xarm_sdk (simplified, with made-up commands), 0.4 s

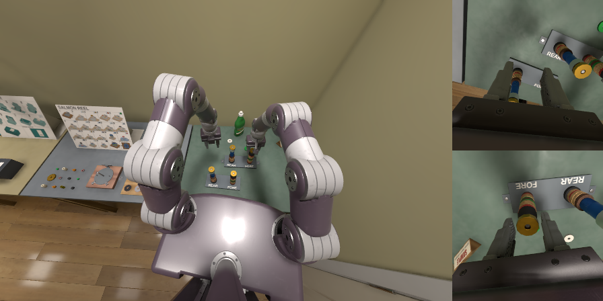R 485 -55 161, 0 0 -100, -21 98 0, 43. L 435 168 229, 0 0 -100, 30 -96 0, 46. Base. Camera 10 13 912, 51 10 -86, 18 -98 0
right.set_servo_cartesian([484.9, -54.9, 160.8, 179.8, 0.2, -167.7])
right.set_gripper_position(391)
left.set_servo_cartesian([434.8, 168.0, 229.5, 179.9, -0.2, 17.2])
left.set_gripper_position(417)
base.move(0.0, 0.0, 0.0)

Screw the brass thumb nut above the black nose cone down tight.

right.set_servo_cartesian([484.1, -54.7, 161.0, 180.3, 0.5, -114.9])
left.set_servo_cartesian([434.8, 167.8, 229.5, 179.9, -0.2, 17.2])
base.move(-0.1, 0.0, 0.0)
